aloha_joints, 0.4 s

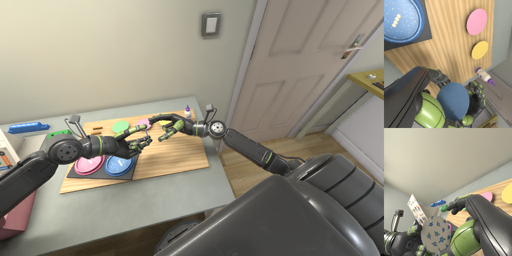R joints 3 39 -18 111 106 -27 28, 450 -99 170, 2 100 2, 100 -1 -9, 87, tips 15 -4 125, 24 98 126, 6 98 125, -10 40 66, -22 39 60. L joints 62 37 -75 106 89 -44 142, 448 -56 171, 0 -100 -1, -16 -1 99, 73, tips 15 -4 124, 24 -93 126, 6 -90 126, -10 -40 64, -21 -39 58. Torso joints 446. Base. Camera 89 -39 590, 55 -32 -77, -50 -87 0
[1.076, 0.652, -1.302, 1.854, 1.549, -0.765, 2.483, 0.76, 0.015, -0.004, 0.124, 0.024, -0.093, 0.126, 0.006, -0.090, 0.126, -0.010, -0.040, 0.064, -0.021, -0.039, 0.058, 0.060, 0.675, -0.317, 1.933, 1.852, -0.478, 0.492, 0.91, 0.015, -0.004, 0.125, 0.024, 0.098, 0.126, 0.006, 0.098, 0.125, -0.010, 0.040, 0.066, -0.022, 0.039, 0.060, 0.446, 0.000, 0.000, 0.000]

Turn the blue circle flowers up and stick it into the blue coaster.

[1.076, 0.652, -1.302, 1.854, 1.549, -0.765, 2.483, 0.74, 0.016, -0.006, 0.125, 0.024, -0.092, 0.126, 0.006, -0.089, 0.125, -0.010, -0.040, 0.064, -0.021, -0.039, 0.058, 0.089, 0.657, -0.414, 1.959, 1.723, -0.371, 0.603, 0.91, 0.015, -0.004, 0.125, 0.024, 0.097, 0.126, 0.006, 0.097, 0.125, -0.010, 0.040, 0.066, -0.021, 0.039, 0.060, 0.446, 0.000, 0.000, 0.000]
